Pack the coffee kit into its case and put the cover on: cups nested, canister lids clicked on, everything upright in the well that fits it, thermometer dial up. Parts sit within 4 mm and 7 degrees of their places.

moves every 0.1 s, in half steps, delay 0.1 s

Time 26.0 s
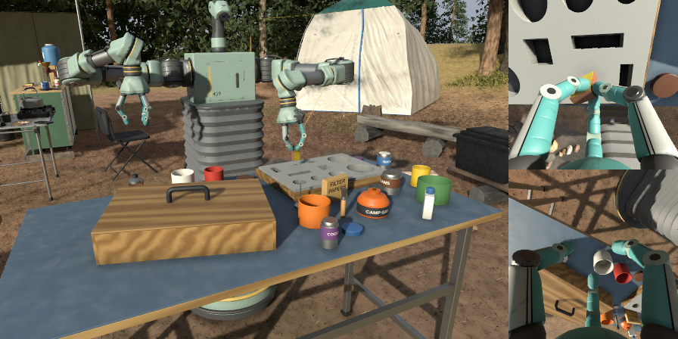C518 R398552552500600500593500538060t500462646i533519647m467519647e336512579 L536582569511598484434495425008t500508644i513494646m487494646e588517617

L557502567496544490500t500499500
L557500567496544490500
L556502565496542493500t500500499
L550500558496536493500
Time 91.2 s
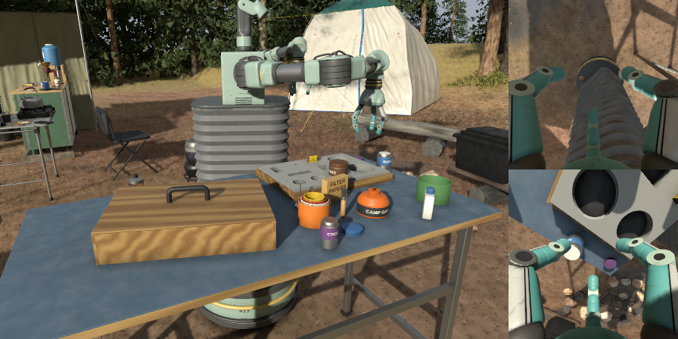C518 R607568579500600500447500585070t500457646i537522647m463521647e560512527 L557551741500600500596500473085t500551647i544474646m456475647e508510788

R476502442
R463504405
R456504385
R453506375
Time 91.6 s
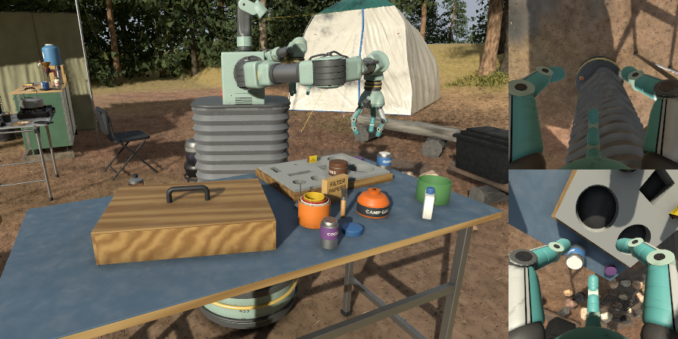C518 R602569567500600500448500585070t500457646i537522647m463521647e550512519 L557551741500600500596500472085t500551647i544474646m456475647e508510788

R451506373
R450508374
R451506376
R451506376
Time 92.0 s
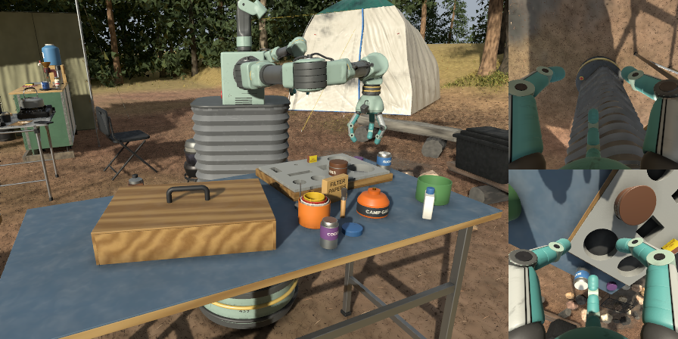C518 R594571545500600501447499585070t500457646i537522647m463521647e534513508 L557551741500600500596500472085t500551647i544474646m456475647e508510788

R453506375
R451506373
R451506373
R451506373
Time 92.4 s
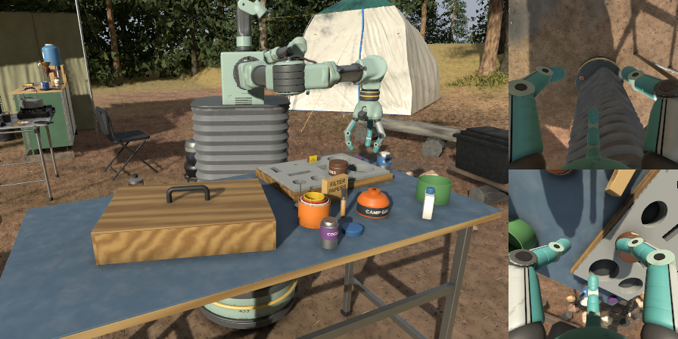C518 R587572524500600501447499585070t500457646i537522647m463521647e519515502 L557551741500600500596500472085t500551647i544474646m456475647e508510788

R451506376
R451506376
R451506376
R453506375499498498500
